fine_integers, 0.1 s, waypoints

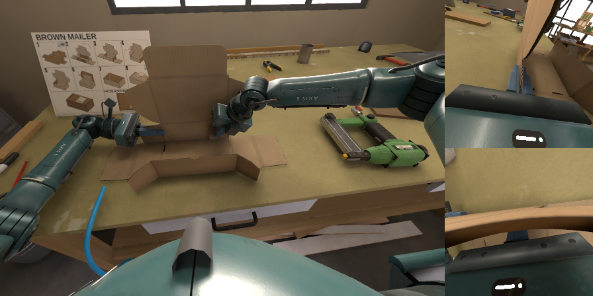R 538 -46 43, 35 40 -85, 8 -91 -40, 0. L 560 140 53, 0 -98 -17, -100 0 -1, 3. Base. Head -7 46. Camera 110 -9 414, 69 -8 -72, -12 -99 0
53775,-4556,4314,-26724,-10,-5084,0,56017,14023,5348,13331,-13426,11235,256,0,0,0,-1201,7975

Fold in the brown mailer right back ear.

48655,-8046,5904,-26666,16,-3384,0,55993,14020,5365,13435,-13499,11168,0,-28,2,1,-1088,7942
